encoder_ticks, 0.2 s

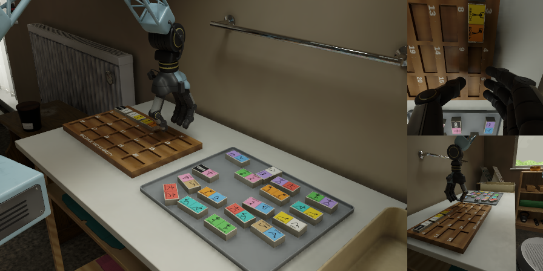R joints -12 49 -7 91 7 38 19, 796 97 838, 4 -1 -100, 96 -28 4, 39, tips 0 -32 175, 30 31 178, 0 30 178, -30 31 178. Torso joints 504. Camera -145 -607 1365, 76 47 -44, 53 -85 1
1906,2604,1971,3088,2127,2480,2261,39,0,-32,175,30,31,178,0,30,178,-30,31,178,504

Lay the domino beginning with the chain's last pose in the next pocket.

1963,2584,1976,3133,2123,2457,2209,39,0,-33,175,30,31,178,0,30,178,-30,30,178,504
